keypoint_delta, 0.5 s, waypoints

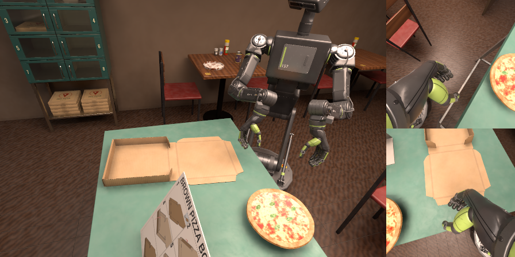R 291 626 756, 23 80 -56, -83 46 31, 43, tips 15 18 124, 21 76 125, 4 76 125, -12 77 122, -28 79 109. L 512 624 671, -54 80 -26, -83 -45 32, 44, tips 15 -17 124, 20 -76 125, 4 -76 125, -12 -76 122, -27 -79 110. Base. Camera 742, 2 58 81, 100 -4 0

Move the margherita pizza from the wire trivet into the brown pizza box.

R499500500497503501504499498t500500500r500499500l500500500 L499500500504503498497498501t499500500i500500500m500500500r500501500l500500500 B562542473
